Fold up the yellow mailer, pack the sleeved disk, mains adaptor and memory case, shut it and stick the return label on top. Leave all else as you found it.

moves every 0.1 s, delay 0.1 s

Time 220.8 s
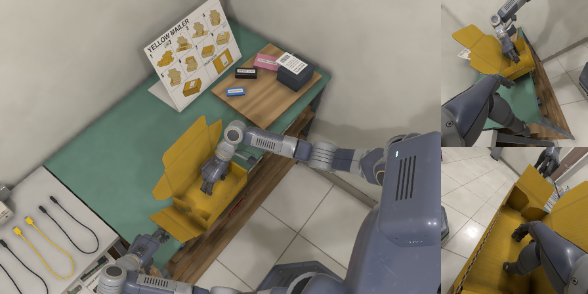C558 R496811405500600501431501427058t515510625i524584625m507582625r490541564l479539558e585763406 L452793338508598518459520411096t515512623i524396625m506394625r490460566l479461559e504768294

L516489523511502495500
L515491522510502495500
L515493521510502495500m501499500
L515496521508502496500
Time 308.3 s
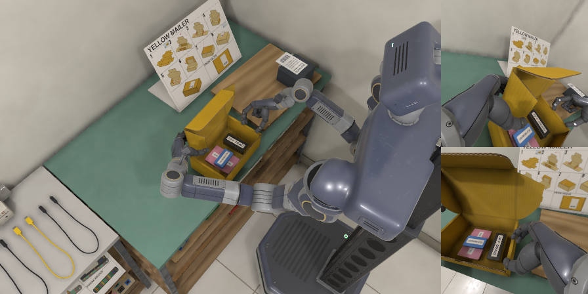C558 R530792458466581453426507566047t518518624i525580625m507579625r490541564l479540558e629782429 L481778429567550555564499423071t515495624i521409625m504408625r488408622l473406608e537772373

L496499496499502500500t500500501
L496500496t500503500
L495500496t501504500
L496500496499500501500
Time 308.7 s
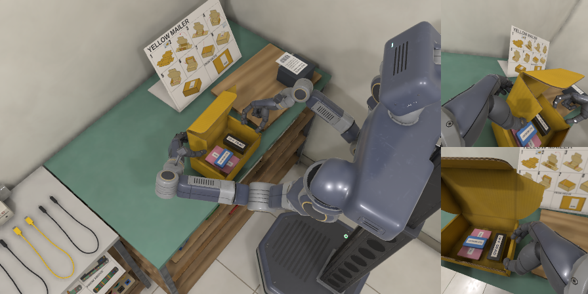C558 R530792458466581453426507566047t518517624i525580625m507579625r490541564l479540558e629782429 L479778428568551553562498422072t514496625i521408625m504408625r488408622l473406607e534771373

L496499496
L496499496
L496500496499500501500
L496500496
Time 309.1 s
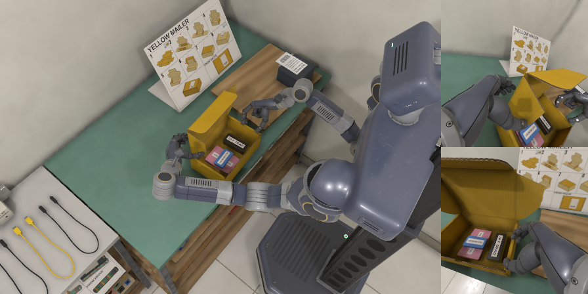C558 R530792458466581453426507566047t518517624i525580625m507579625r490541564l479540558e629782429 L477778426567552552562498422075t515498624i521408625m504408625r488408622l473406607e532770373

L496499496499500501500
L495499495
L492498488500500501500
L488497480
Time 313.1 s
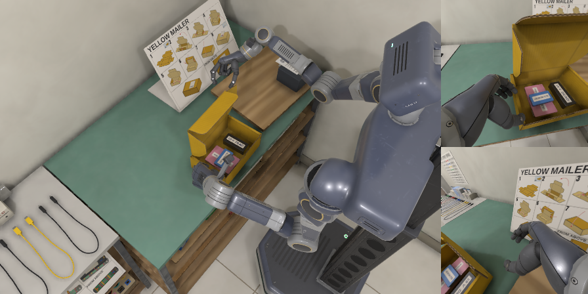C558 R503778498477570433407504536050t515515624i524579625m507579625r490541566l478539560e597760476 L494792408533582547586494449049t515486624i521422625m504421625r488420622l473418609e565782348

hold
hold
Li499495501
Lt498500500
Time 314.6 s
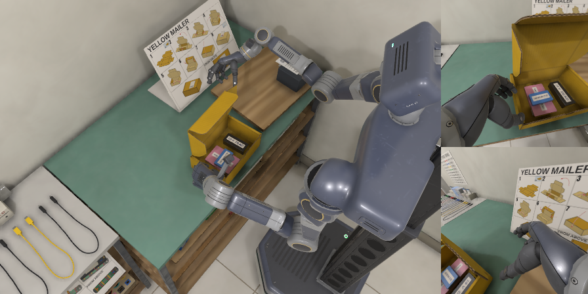C558 R502779498477571433407503536096t515491624i522601625m505602626r486574621l476557605e598760476 L494792408534582547586494449049t515485624i521421625m504421625r488420622l473418609e565782348

Rr501520498l499528495 Li499492501
Rr500509499l501512494 Lt499502500
R498500495499500500500t500504501i500496500m500495500r500496500l501487503
R493501484499501499500i500497500r500495500l500501500
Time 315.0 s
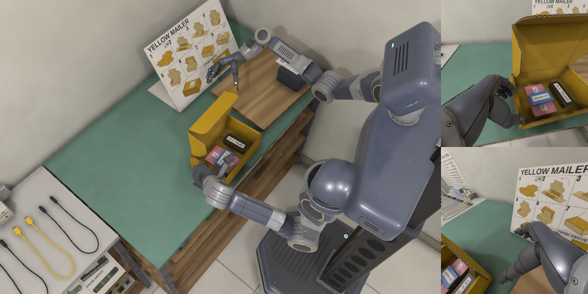C558 R502779498477570433407503536096t515488623i521602625m504606625r487606622l472601604e598760476 L494792408534582547586494449049t515485624i521422626m504421625r488420622l473418609e565782348

R492501477t500508501m500495500l500501500 Li499491500
R498500480500500501500t500507500m500495500r500496500l500499501
R506497486502500503500m500495500r500496500l500495502
R514496488504500507500t500505500m500495500r500496500l500499501
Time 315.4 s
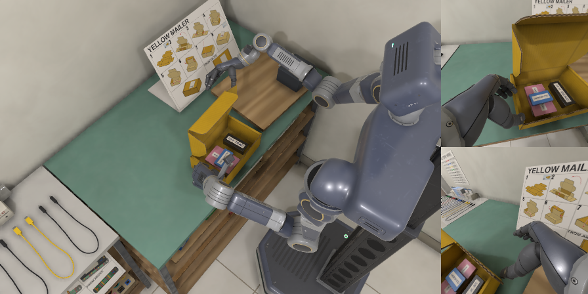C558 R501779489476570433407503537085t515497624i521595627m504599625r487598622l472595607e598763473 L494792408534582547586494449049t515485624i521421625m504421625r488420622l473418609e565782348

R518496488504500509500t500506500i500508498m500495500r500496500l500496502
R518497488503500509500t500506500m500495500r500496500l500490502
R516499487502499507500t500505500m500495500r500495500l501490502 Li499491500
R514501486500499505500t500505500m500495500r500495500
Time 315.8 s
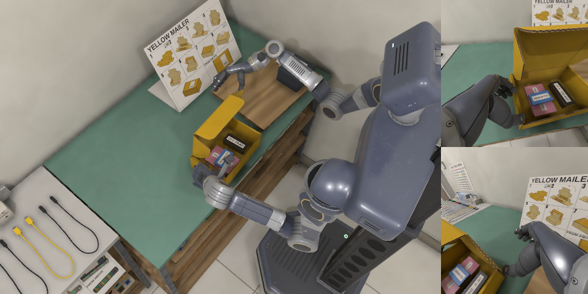C558 R507777484467571437408489537077t515506624i521602625m504593625r487593622l472586610e606771466 L494792408534582547586494449049t515485624i521421625m504421625r488420622l473418609e565782348

R513503486498499504500t501504500m500495500r500495500l500496500 Lt498502501
R511503486497499503500t501504500m500495500r500495500 Li499491501
R508503486496499502500t501503500m500495500r500495500l500497500 Lt498503501
R506503485495499501500t502503500m500495500r500495500l500497500 Lt498503500
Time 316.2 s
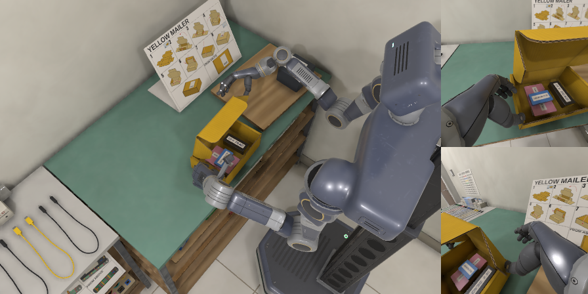C558 R513778479464567435408485536066t513514624i521603625m504586625r487587622l472581610e611775459 L494792408534582547586493449049t515485625i521421625m504421625r488420622l473418609e565782348

R504503484495500501500m500495500r500495500l500497500 Li500490501
R502503484495500500500t502502501m500495500r500495500l500497500
R500502484494499500500t502502501m500495500r500495500l500497500
R498502484494499500500t502502501m500495500r500495500l500497500
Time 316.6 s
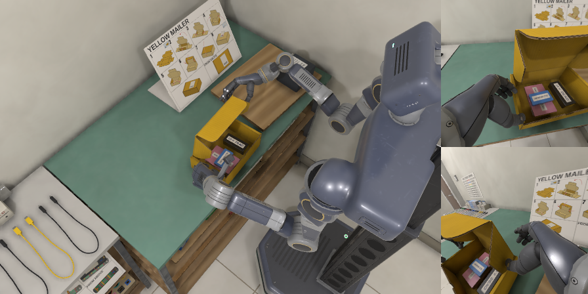C558 R514779472463562430408487537058t513519624i521603625m504580625r487580622l472577610e614778454 L494792408534582547586494449050t515486625i521421626m504421625r488420622l473418609e565782348

R496502485494499500500t502502500m500495500r500495500l500496500 Li499489500
R494501486493499500500t502502500m500495500r500495500 Lt498502499
R493501487493500499500t502502500m500495500r500495500l500496500
R492500489495500498500t502502500m499500500r500495500l500496500
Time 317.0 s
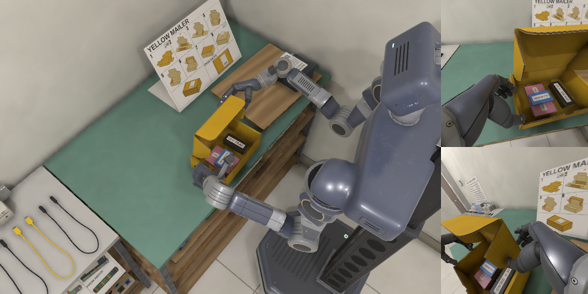C558 R512779466464555424407490536052t513522624i521603625m504575625r487574622l472573610e614778452 L494792408533582547586494449051t515487624i521421626m504421625r488420622l473418609e565782348

R490500489496500498500t502503500r500495500l500495500
R489499490497501499500r500499500l500495500 Lt499500500
R490499492497502499500t502505499i500497501m501497499r500512500l500516500 Li499489499
R490500494497502498500 Lt499499500
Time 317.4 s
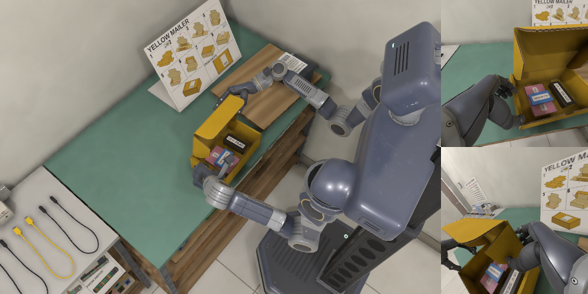C558 R508778462465551422408494538050t513524624i521603625m503575625r487572622l472568610e612778452 L494792408533582547586494449052t514488624i521421626m504421625r488420622l473418609e565782348

R489500496498503498500t502504499i500497501 Lt500499500
R490500498498503498500m500498500
R492500499498503499500r500500499 Lt500499501
R493500501498503499500 Li499492501
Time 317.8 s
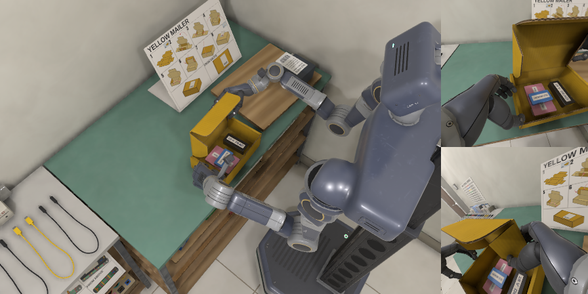C558 R504778461463549421409498541044t514527623i521600626m504572625r487583622l472585610e611778453 L494792408534582547586493449052t514487624i521419625m504421625r488420622l473418609e565782348

R494500501498503499500t501502500i500499500r500499500 Lt500499501
R495500501499503499500t501504499i500498500m500499500 Lt500497500i500498501
Rt502505499i500498500r500499500l500499500 Lt501493499i500503500m500502500
Rt502506499i500498501m500498500r500498500 Lt501488499i500505500m500503500
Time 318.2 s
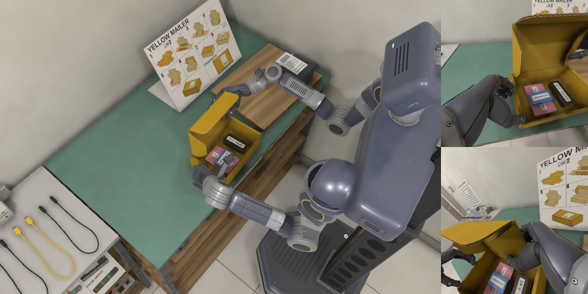C558 R502778461461548421411501545042t514528623i521598626m504571625r487582622l472585610e610777453 L494792408534582546586493449052t515487625i521419625m504421625r488420622l473418609e565782348

Rt501507499i500498501m500498500 L500500500500500500500i499506500
Rt501507499i500497501m500498500 Li499506500
Rt501507499i500496501m500498500r500499500l500499500 Li499505500
Rt501506498i500496500m500497499
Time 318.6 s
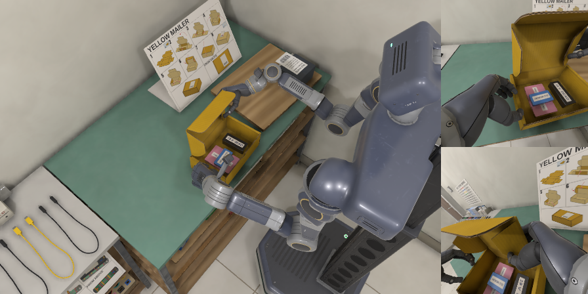C558 R502779461461548421411501545034t515533622i521595627m504569625r487580621l472584610e610778453 L494792408534582547586494449037t516476624i521424625m504424625r488420622l473418609e565783348

Rt501507498i500496500m500496499r500498500l500499500
Rt501507498i500497500m500495499r500498500l500499500 Lt499510501i500497500m500497500r500501500l500501500
Rt501507498i500497500m500494499r500497500l500498499 Lt499511501i500495500r500500499l500500499
Rt501508498i500497500m500494499 Ll500499500
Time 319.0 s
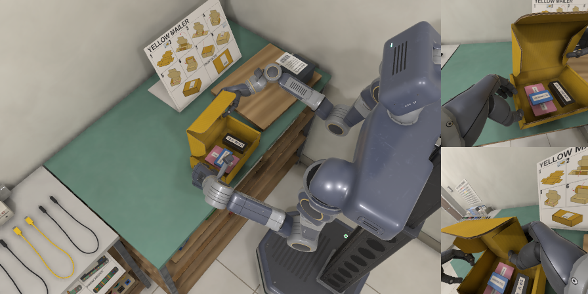C558 R502778461461548421411501545027t516537622i520590628m504568625r487578622l472582610e610778453 L494792408534582547586493449042t515480624i521424625m504422625r488420622l473419609e565783348

R501499500t500508497i500496499m500493498r500498500l500499500 L501501500i501495500r500499500l500499500
R501498501499500500500t500508497i500496500m500493498r500498500l500499500 L502505501499501499500i501496500
Rt500508497i500496499m501492497r500497500l500498500 L504509501498501498500i500496500
R500498501499501500500t501508497i500496499m501492497r500497500l500497500 L504509501
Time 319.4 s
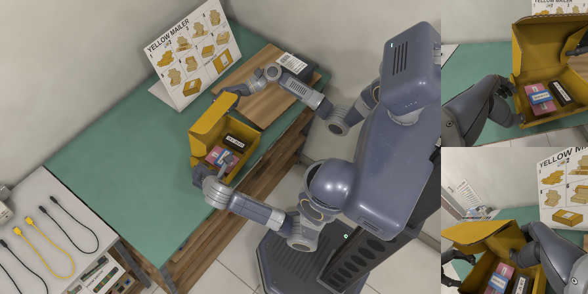C558 R502778461461547421411501545018t515542620i520585627m504565625r487576622l472580609e610777453 L494792408535582546585493449049t516485625i522421625m504421625r488420622l473418609e565782348

R500498501499502500500t501508497i500497499m501492497 Li499496501
R501499501499502500500t501510497i500496500m500491498r500496499l500497500
R501499501499502500500t502512496i500495500m500489497l500496500
R501499501499501501500t502514495i500494499m500487496r500497500l500495500 Lt498502499i498496501
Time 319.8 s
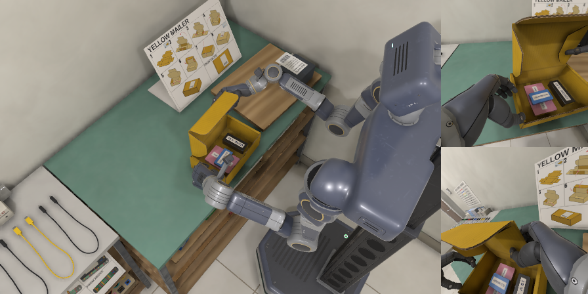C558 R502778461459546421412502547012t515545620i520580626m504564625r487572621l472577609e610778452 L494792408534582546586493449049t516485625i522421625m504421625r488420622l473418609e565782348

R500500501t502516493i500492498m501484494r500498500l500494500
R500500501499500500500t502517493m501482494r500497500
Rt502518492i500495499m501481493r500497500l501497500 Li498495501
Rt503520491i500496499m501480492r500497500l501498500 Lt501499500
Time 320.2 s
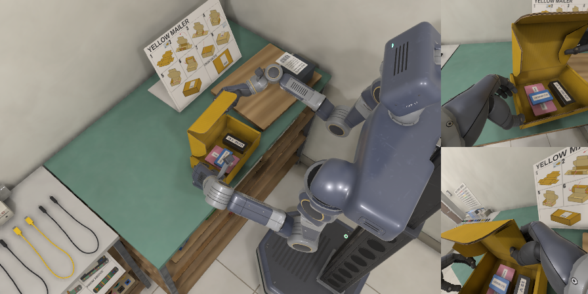C558 R502778462458545421412501548006t515546621i520571624m504564626r487568621l472570609e611778452 L494792408534582547586494449050t514487624i522422625m504421625r488420622l473418609e565782348

Rt503521490i500496499m501478491r500497500l500497500 Lt501499501i498495501
Rt503522489i500496499m502477490r500497499l500497500
Rt503524488i500495499m503475489r500497499l500497500 Li498494501
Rt503525487i500495499m502474489r500497500
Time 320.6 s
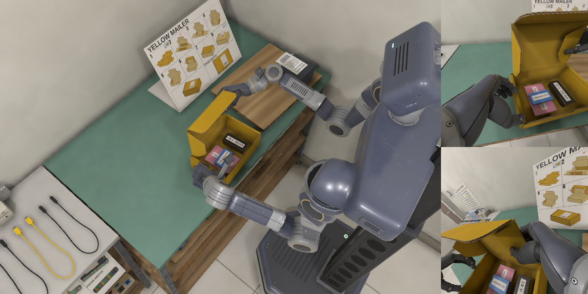C558 R502778462458545421412501548004t516547622i520568624m506564627r487564620l472567609e611778452 L494792408534582547586494449050t515486624i521421625m504421625r488420622l473418609e565782348

Rt502527485i500495499m501473488 Li498494501
Rt505530483i500493498m506472486r501498500l500498500
Rt506531482m506471486r501497499
Rt504524488i500495499m503481492l500499500
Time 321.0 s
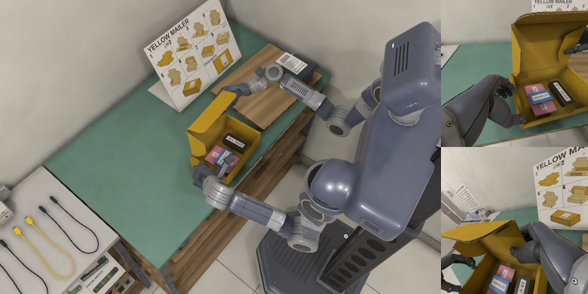C558 R502777462458545421412501548003t515547622i520567624m503564628r487563621l472565609e610778452 L494792408534582547586494449050t515486625i521422626m504421625r488420622l473418609e565782348

R499501498500499499500t500508496i500498499m500491497r500499500l500501500 Li498493500
R498501498500498499500t498499500i500501500m498500500r499501500l500502500
R497501499499498499500t499498499i500502500m499502499r499503500l500504500
Rt499497499i500504500m499503499r499504500l500505500
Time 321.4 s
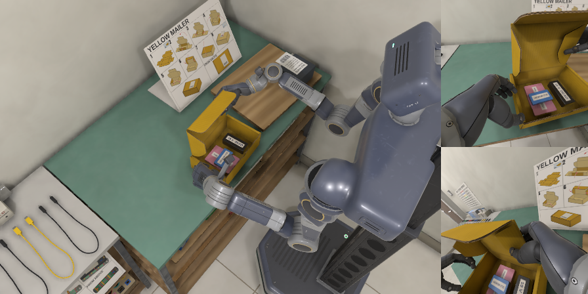C558 R501777462459545421411501546006t514545623i520567623m501564628r487563621l472566609e610777453 L494792408534582547586494449049t514485625i521421625m504421625r488420622l473418609e565782348

Rt500497499i500505500m499504499r500505500l500505500
Rt500479501i500514501m500511498r500512501l500511500 Lt501501499
R501501501501499499500t501466501i500522502r500517501l500518500
R502500501t502455499i500527502m500519499r500523501l500522498
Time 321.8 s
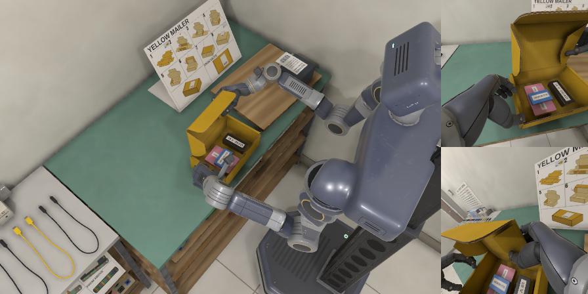C558 R501778462460545420411502546029t514531623i520578624m501572626r487573621l472576609e609777453 L494792408534582547586494449050t515486624i521421625m504421625r488420622l473418609e565782348

R503500500502498499500t502459496m501514500r500517500l500516497
R503500499502498499500t502471494m501513499r501510499l500506498 Lt500500501i498493500
R503499500502498499500t500499500i500499499m503506499r501502499
R504499501501498500500t501513504i501497500 Li498493501
